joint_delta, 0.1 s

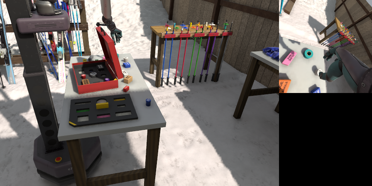R joints -6 70 25 97 14 -21 -61, 526 266 945, 13 -11 -99, 62 78 0, 51, tips 15 14 124, 24 79 125, 6 79 125, -10 40 66, -21 39 59. Torso joints 926. Base. Camera 66 -1332 1471, 33 78 -52, 93 -38 3

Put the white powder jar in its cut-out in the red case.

R553580507387427564484501t500500500i500501500m500501500r500500500l500501499 B500500500
